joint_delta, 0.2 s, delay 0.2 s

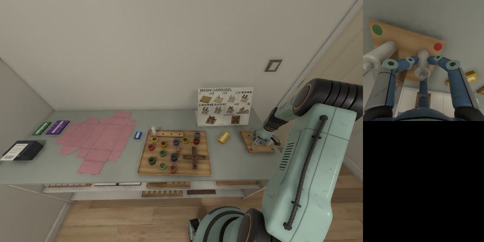R joints 40 47 92 5 37 -112, 420 -360 74, 2 -2 -100, 36 93 -1, 21, tips 0 -19 145, 15 9 145, -17 10 146. Torso joints 315. Base. Head -8 48. Camera 47 200 766, 67 -9 -74, -13 -99 0

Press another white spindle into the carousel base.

R499515494501491499485t499526485i472481478m531480476 B500500500
